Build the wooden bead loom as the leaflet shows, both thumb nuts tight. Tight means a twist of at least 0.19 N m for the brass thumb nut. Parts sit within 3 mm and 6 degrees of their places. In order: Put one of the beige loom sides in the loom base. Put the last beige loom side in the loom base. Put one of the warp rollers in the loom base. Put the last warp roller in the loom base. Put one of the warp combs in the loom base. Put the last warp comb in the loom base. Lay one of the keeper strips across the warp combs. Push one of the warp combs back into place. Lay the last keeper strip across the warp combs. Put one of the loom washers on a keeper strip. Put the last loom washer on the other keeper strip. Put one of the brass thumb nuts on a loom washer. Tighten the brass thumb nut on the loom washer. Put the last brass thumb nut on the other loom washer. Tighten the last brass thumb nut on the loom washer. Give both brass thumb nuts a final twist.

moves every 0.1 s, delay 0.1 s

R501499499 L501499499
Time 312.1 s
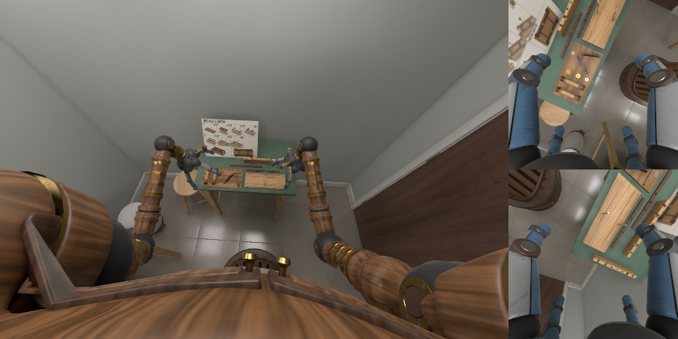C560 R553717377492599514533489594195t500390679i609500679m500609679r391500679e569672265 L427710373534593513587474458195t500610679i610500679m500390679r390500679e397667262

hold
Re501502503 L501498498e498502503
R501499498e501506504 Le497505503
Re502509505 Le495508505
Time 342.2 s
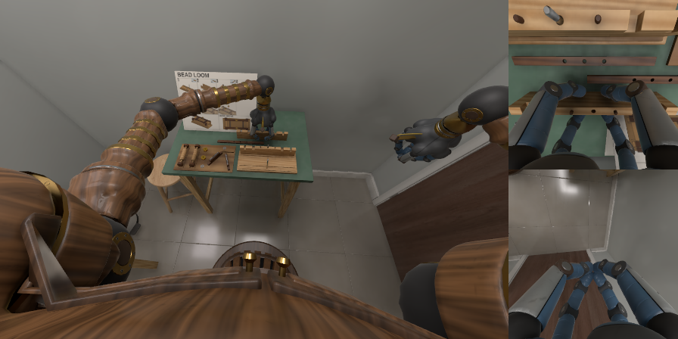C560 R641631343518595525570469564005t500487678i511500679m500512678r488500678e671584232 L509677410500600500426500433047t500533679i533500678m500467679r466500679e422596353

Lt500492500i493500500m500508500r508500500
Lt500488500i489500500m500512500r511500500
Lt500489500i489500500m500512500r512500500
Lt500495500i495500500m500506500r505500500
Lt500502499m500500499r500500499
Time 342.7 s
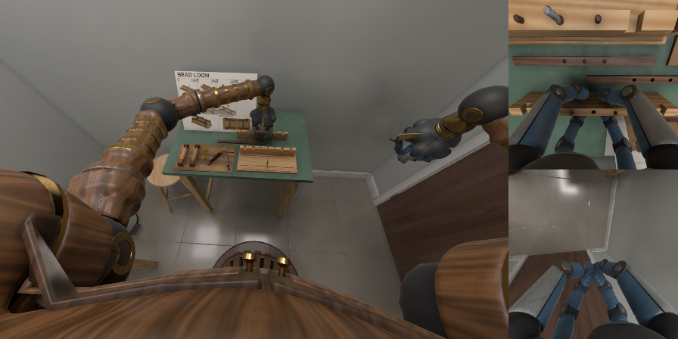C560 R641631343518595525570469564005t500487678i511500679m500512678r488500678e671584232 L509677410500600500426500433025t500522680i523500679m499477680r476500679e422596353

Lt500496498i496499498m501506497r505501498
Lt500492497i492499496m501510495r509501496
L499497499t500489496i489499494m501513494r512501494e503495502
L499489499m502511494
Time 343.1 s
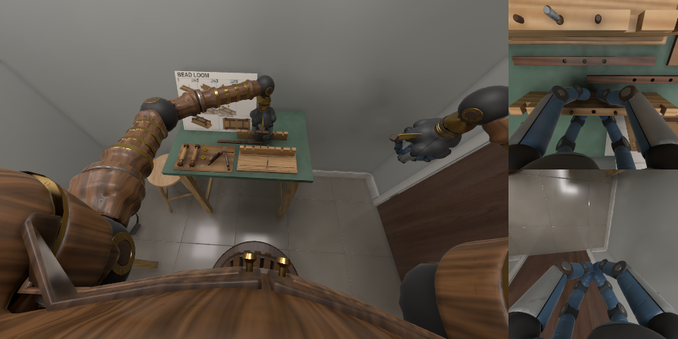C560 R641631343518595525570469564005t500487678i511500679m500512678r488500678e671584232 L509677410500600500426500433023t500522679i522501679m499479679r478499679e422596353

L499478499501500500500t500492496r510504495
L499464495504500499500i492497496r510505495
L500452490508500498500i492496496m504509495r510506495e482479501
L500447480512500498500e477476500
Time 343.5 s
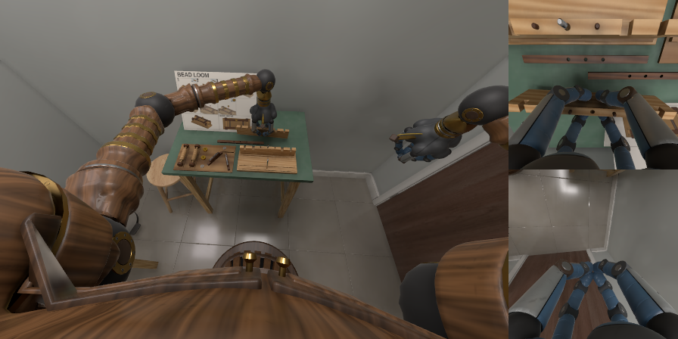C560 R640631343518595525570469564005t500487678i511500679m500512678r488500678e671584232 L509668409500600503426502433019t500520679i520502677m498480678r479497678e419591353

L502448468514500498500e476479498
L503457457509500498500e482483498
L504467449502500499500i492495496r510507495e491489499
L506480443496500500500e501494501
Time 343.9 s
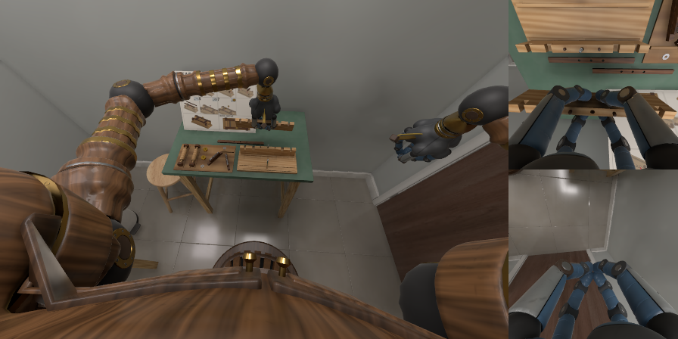C560 R641631343518595525570469564005t500487678i511500679m500512678r488500678e671584232 L511644394504598521426517435019t500520679i520502677m498480678r479498678e407580352

L507489441492500501500e507500502
L506497443488500502500i492494496m505509496r510508495e510507502
L505505447485500503500e513512502
L504513458488500503500e511514501
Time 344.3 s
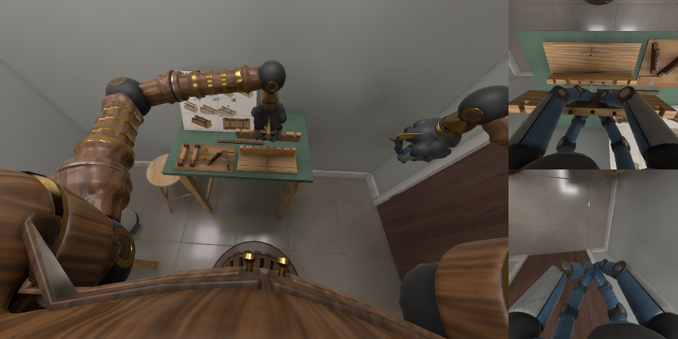C560 R641631343518595525570469564005t500487678i511500679m500512678r488500678e671584232 L513641372503599512426510434020t500520679i520502677m498480678r479498678e408581353

L503517470493500502500e508514500
L501517483496500501500e504513499
L500514494e502510499
L499509499i492493496m506509495e500507499
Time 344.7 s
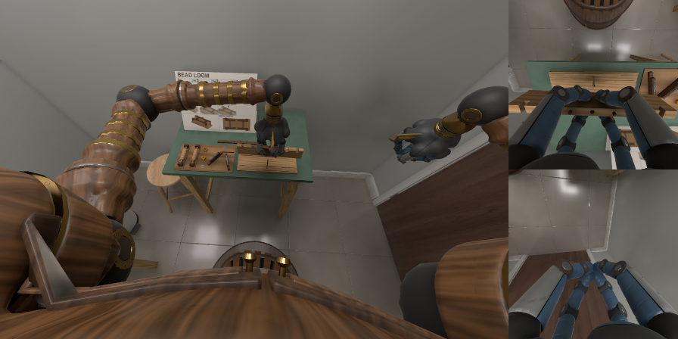C560 R640631343518595525570469564005t500487678i511500679m500512678r488500678e671584232 L515647358500600501426501433020t500520679i520502677m498480678r479498678e411586353

L499505499e501503500
L499502499
hold
Lt499492495i492493496m507509495
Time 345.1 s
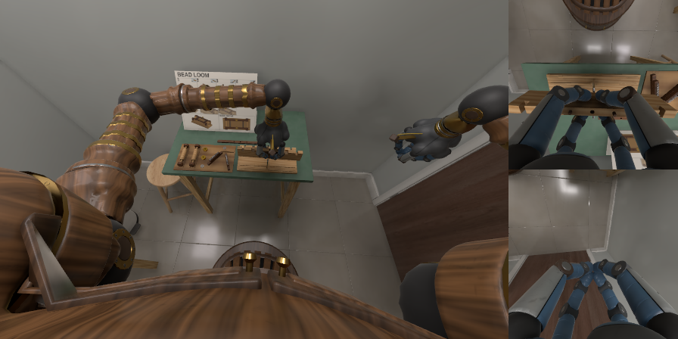C560 R641631343518595525570469564005t500487678i511500679m500512678r488500678e671584232 L515650358499600500426500433020t500520679i520501677m498480678r479498678e411587352

hold
hold
hold
L498500499
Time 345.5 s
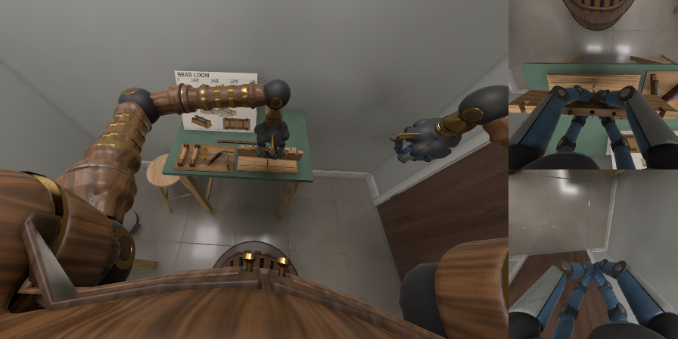C560 R641631343518595525570469564005t500487678i511500679m500512678r488500678e671584232 L515650358500600500426500433020t500520678i520501677m498480678r479498678e411587352

L497502499500499499500
L497503499
L497503499499498499500
L497504500
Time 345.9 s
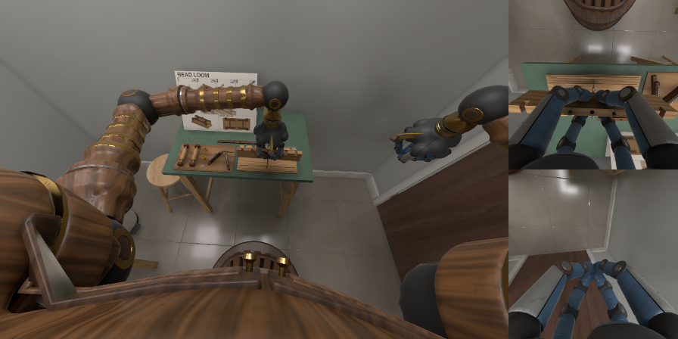C560 R641631343518595525570469564005t500487678i511500679m500512678r488500678e671584232 L514652358501600499427500432020t500520678i520501677m498480678r479498678e410589352

L498504500
L499504499
L499504499
L499504499
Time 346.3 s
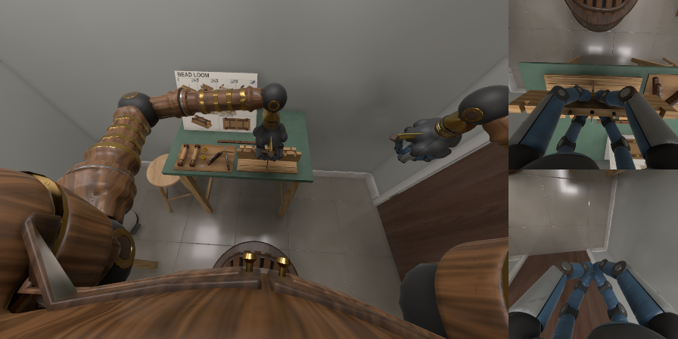C560 R641631343518595525570469564005t500487678i511500679m500512678r488500678e671584232 L514654358501600499427500431020t500520678i520501677m498480678r479498678e409591351

L498503499
L498502499
hold
hold
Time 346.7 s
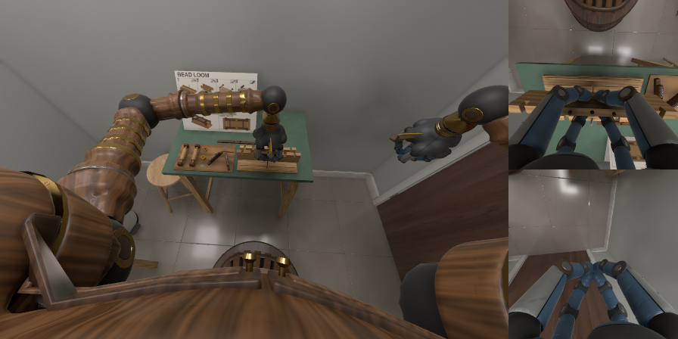C560 R641631343518595525570469564005t500487678i511500679m500512678r488500678e671584232 L514656358501600499427500431020t500520678i520501677m498480678r479498678e409591351

L499499499
Lt499492496m508509495r510509495
L499504499
L499512499
L499520499
L499526499e501511497
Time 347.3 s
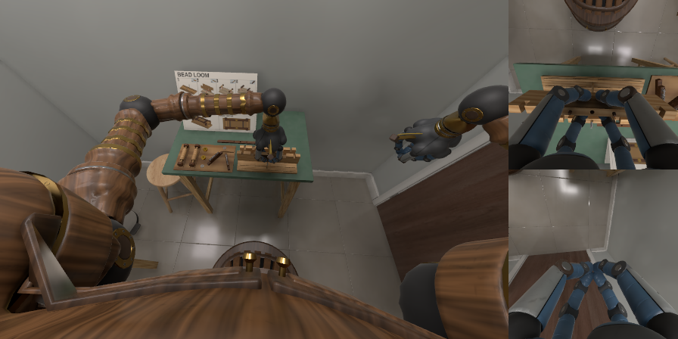C560 R641631343518595525570469564005t500487678i511500679m500512678r488500678e671584233 L514659358501600499427500431020t500520678i520501677m498480678r479498678e409595350

L499525499
L499517500
L499510499
L499505499
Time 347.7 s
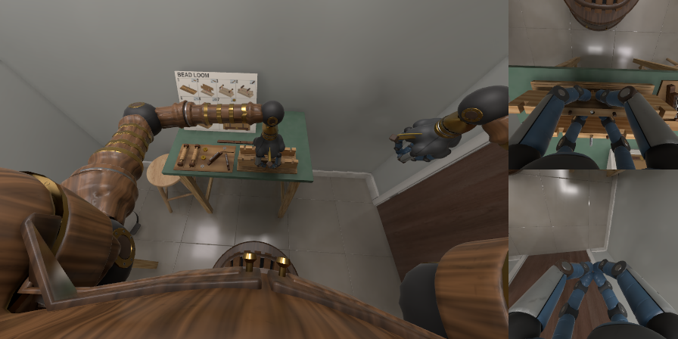C560 R641631343518595525570469564005t500487678i511500679m500512678r488500678e671584232 L514670358501600499427500431020t500520678i520501677m498480678r479498678e409599349

L499503499
hold
hold
L499499499
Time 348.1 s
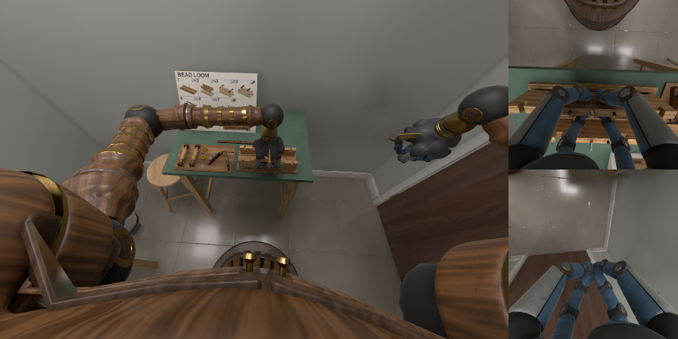C560 R641631343518595525570469564005t500487678i511500679m500512678r488500678e671584232 L514671358501600499427500431020t500520678i520501677m498480678r479498678e409599349

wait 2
Lt499492496m508509496
L499501500t499492496
L499503500t499492496
L499504500t499491495
L499504500t499491495
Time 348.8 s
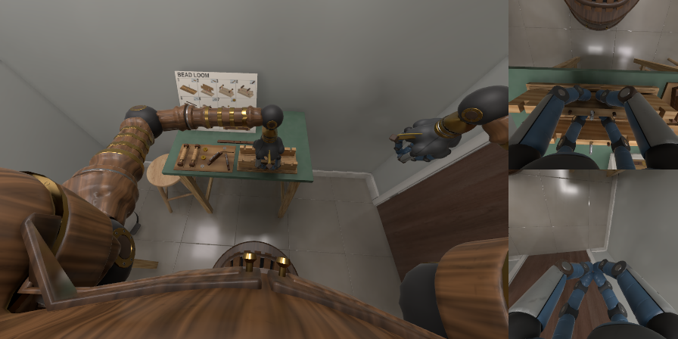C560 R641631343518595525570469564005t500487678i511500679m500512678r488500678e671584233 L514672358501600499427500431020t500520678i520501677m499480678r479498678e409600349

L499499499t499492495
Lt499492496
Lt499492495
L499499500t499492496
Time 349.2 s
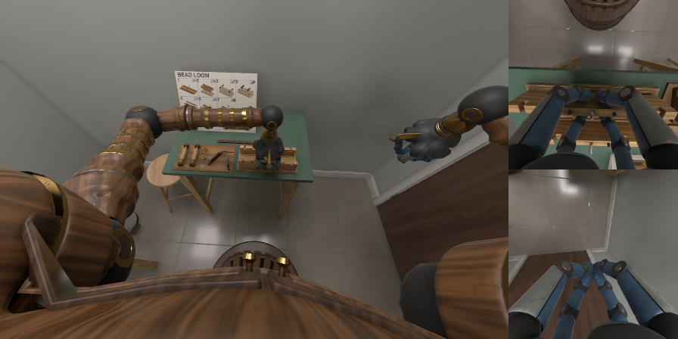C560 R641631343518595525570469564005t500487678i511500679m500512678r488500678e671584233 L514672358501600499427500431020t500520678i520501677m499480678r479498678e409600348

Lt499491496
Lt499491496
Lt499491495
L499498500500499500500t499491495
L499497501501498500500t499491495
L499499500t499492495
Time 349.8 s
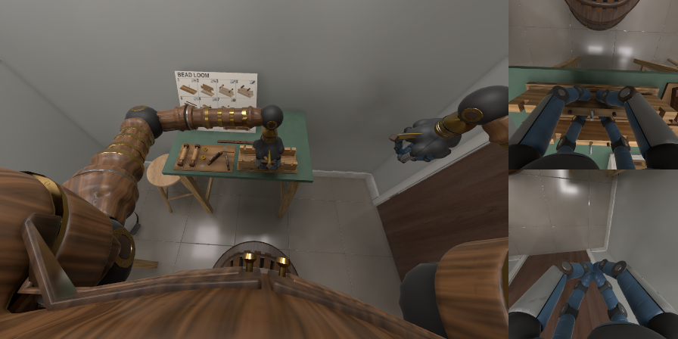C560 R641631343518595525570469564005t500487678i511500679m500512678r488500678e671584233 L514672358501600500428500430020t500520678i520501678m499480678r479498678e409600348

L499502500t499492495i491492495
L499504499t499492495
L499505499t499491496
Lt499492496
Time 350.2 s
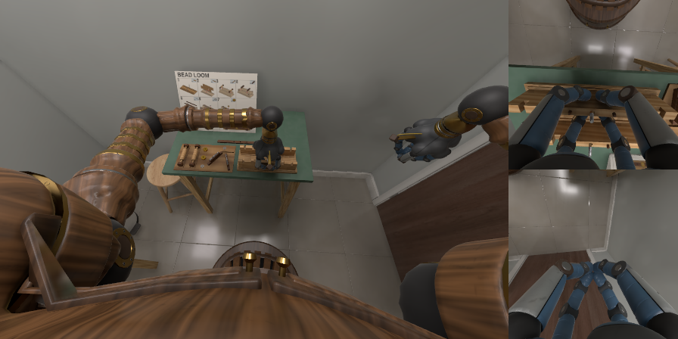C560 R641631343518595525570469564005t500487678i511500679m500512678r488500678e671584233 L514674359501600500429501430020t500520678i520501677m499480678r479498678e409601348

L499499499t499492496i492492496
Lt499492496
Lt499492496
Lt499492496
Lt499492495
Lt499492495
Lt499493496i493496496m504508496r508504496
L499500500t500497499i497497499m503503499r503503499
Lt500500501i501500500m500499500r499500500
Lt500501500
Lt500502500i502499500m501498500r498501500
Lt500502499i503499500m501498500r498501500
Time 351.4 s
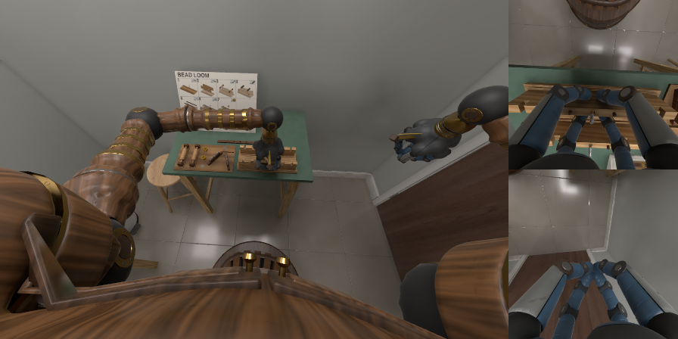C560 R641631343518595525570469564005t500487678i511500679m500512678r488500678e671584233 L514674359501600500429500430023t500522679i522502678m498479678r478497678e409601348

L499498499t500505500i505499500m501495500r495501500
L499492499t500511500i512498501m501490500r490501500
L499485499i510498501r491502501
L499476499t500505500i505499501m501493501
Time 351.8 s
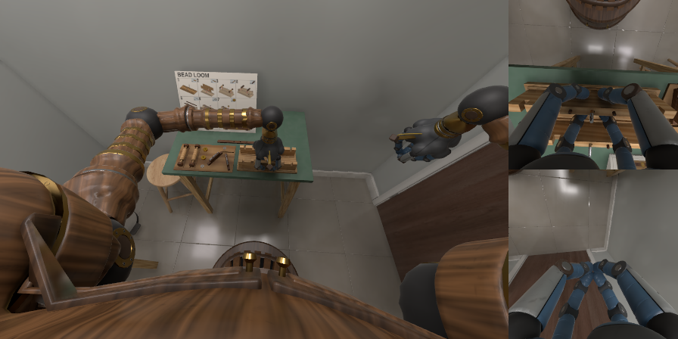C560 R641631343518595525570469564005t500487678i511500679m500512678r488500678e671584232 L514672359501600500429501430039t500530678i530501678m499472678r471498678e409600348

L499467499
L499466500e502482506
L499472499e502484505
L499480499e504488504
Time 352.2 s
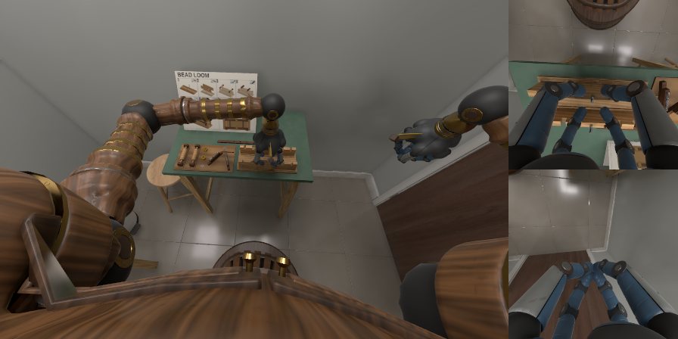C560 R641631343518595525570469564005t500487678i511500679m500512678r488500678e671584232 L514658359501600500429501430046t500533679i533500679m500467679r467500679e409593351

L499487499
L499493500
hold
hold
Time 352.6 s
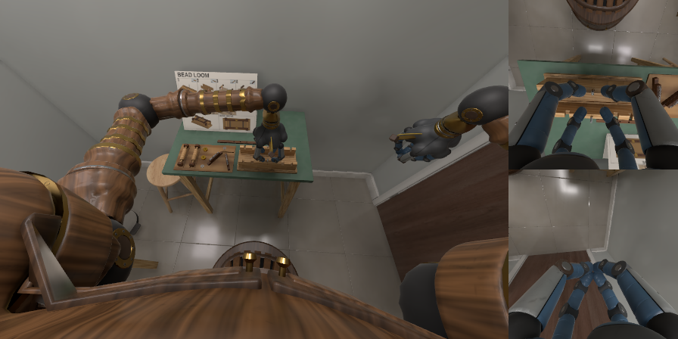C560 R641631343518595525570469564005t500487678i511500679m500512678r488500678e671584232 L514654359501600500429501430046t500533679i533500679m500467679r467500679e410591351

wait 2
Li501500500
Lt500508503i512500504m500492502r488500504
Lt500530507i534500507m500470506r466500507
Lt500550506i581500497m500444505r419500497
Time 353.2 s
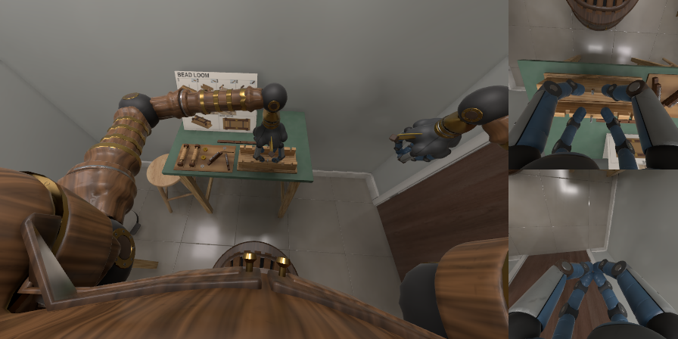C560 R641631343518595525570469564005t500487678i511500679m500512678r488500678e671584232 L514654359501600500429500430069t500545683i547500683m500457682r453500683e410591351

Lt500559498i588500483m500437498r412500483
Lt500545493i564500479m500453493r436500478
Li530500484r470500484
Lt500510497i516500489r484500489
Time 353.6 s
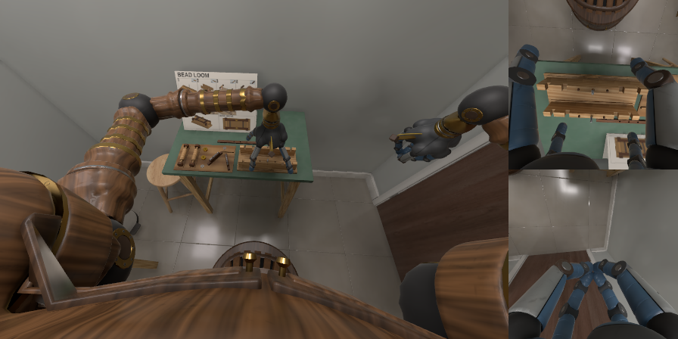C560 R641631343518595525570469564005t500487678i511500679m500512678r488500678e671584232 L514654359501600500429500430194t500607680i634500667m500393680r366500667e410591351

Lt500503499i512500490r488500491
hold
L496500499t500490500m500504500
L488500500500501500500t500486500m500510500
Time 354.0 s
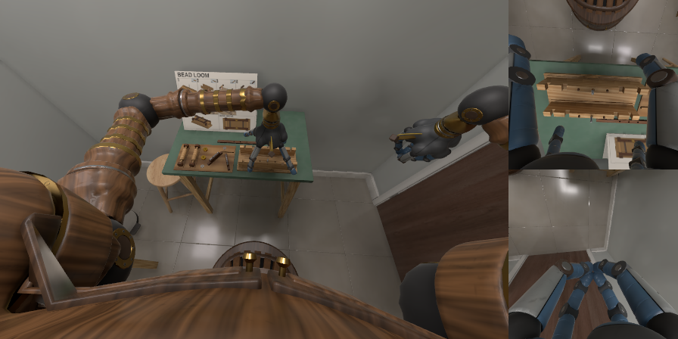C560 R641631343518595525570469564005t500487678i511500679m500512678r488500678e671584232 L514654359501600500429500430195t500607679i641500662m500392679r355500658e409591351

L477499503501503499500t500488500m500512500
L464499505504505498500t500493500m500511500
L453499506508507497500t500495500m500511500e449497480
L445500507513509497500t500496500m500511500e439494472
